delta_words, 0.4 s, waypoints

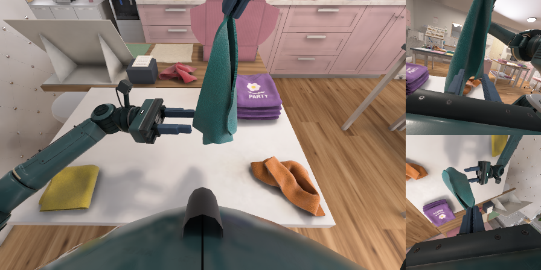R 41 60 280, -37 86 35, -93 -36 -11, 3. L -34 288 295, 98 -11 -15, -15 1 -99, 40. Base. Head 0 49. Camera 1288, 0 75 66, 100 0 0

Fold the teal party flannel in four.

R right 0 tipaway 0 open 3 L right 27 up 2 near 6 tipnear 1 cw 1 tipright 2 B499501500
